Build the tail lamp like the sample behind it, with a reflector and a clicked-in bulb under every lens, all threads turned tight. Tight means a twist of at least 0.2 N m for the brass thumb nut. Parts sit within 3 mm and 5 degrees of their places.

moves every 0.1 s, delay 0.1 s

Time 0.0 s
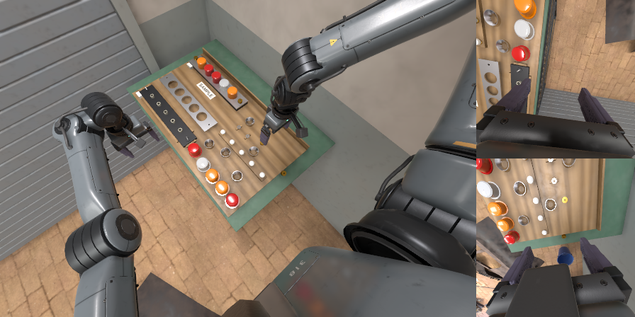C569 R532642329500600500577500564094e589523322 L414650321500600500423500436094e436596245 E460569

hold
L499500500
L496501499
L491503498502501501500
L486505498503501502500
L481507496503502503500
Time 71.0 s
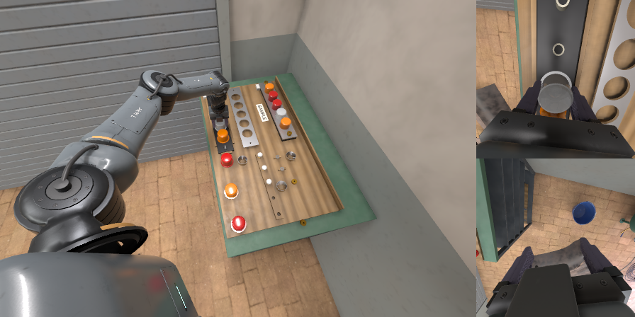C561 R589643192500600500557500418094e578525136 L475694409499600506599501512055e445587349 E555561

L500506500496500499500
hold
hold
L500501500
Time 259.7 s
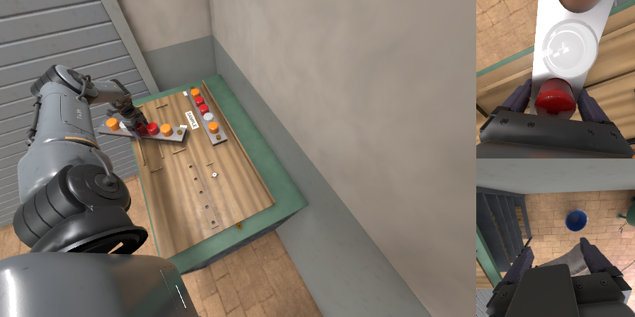C561 R587645192500600500557500418094e576526137 L369694397500600500506500600084e392577338 E555561

L499496501500471500500
L499496501500471500500
L499496501500471500500
L499496501500472500500
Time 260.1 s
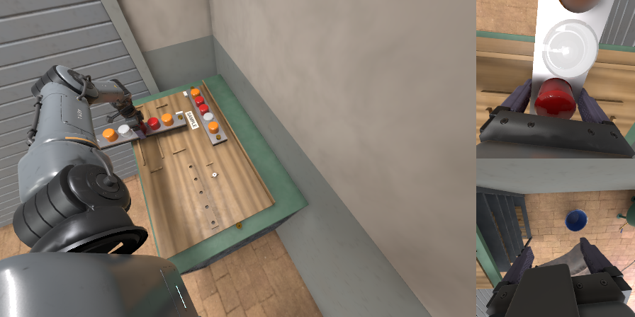C561 R587645192500600500557500418094e576526137 L369694397500600500459500591084e392578338 E555561

L500497502500471499500
L500497502501471499500
L499496501501471500500
L499496501500471500500
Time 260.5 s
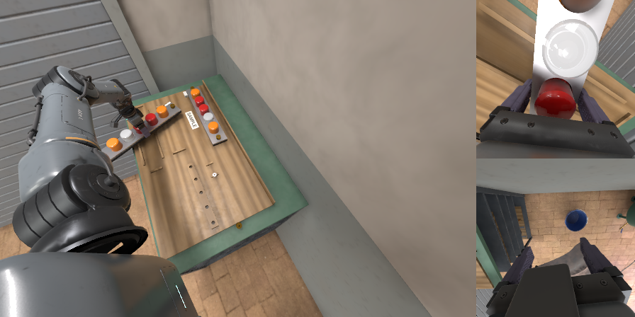C561 R587645192500600500557500418094e576526137 L369694397501600500421500562084e392578338 E555561

L499496502500471500500
L500497501500471500500
L499496501501471500500
L499496501501471500500
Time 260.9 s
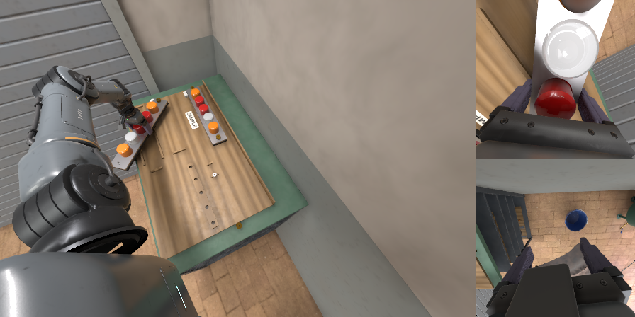C561 R587645192500600500557500418094e576526137 L369694397500600500402500518084e392578338 E555561

L499496502500472500500
L499497502500476500500
L500497502501480500500
L499496501501485500500
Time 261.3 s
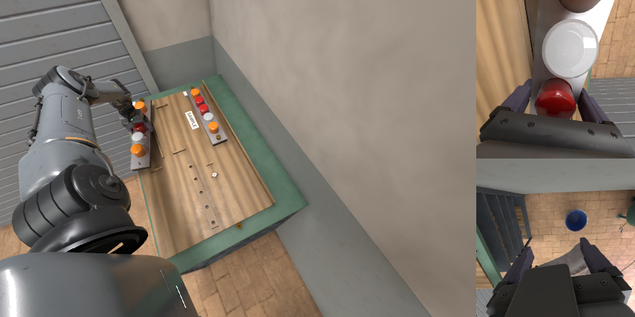C561 R587645192500600500557500418094e576526137 L369694397500600500404500473084e392578338 E555561

L499496501500490500500
L499496502500495500500
hold
L499496502501500501500
